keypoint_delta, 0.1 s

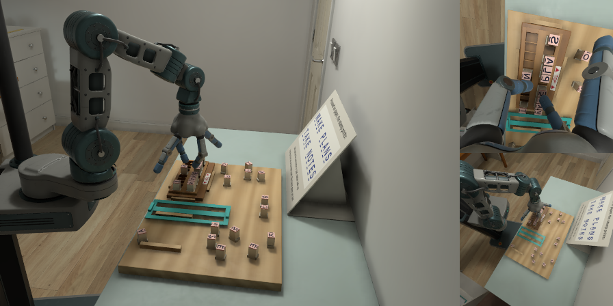R -104 533 1046, 1 100 0, 73 0 -68, 25, tips 0 -22 157, 124 0 138, 0 22 157, -123 0 138. Base. Camera 635, 1 43 90, 100 -3 0

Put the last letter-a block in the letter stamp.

R482500438511500512485500482t500501500i500500500m500500500r500500500 B500500500
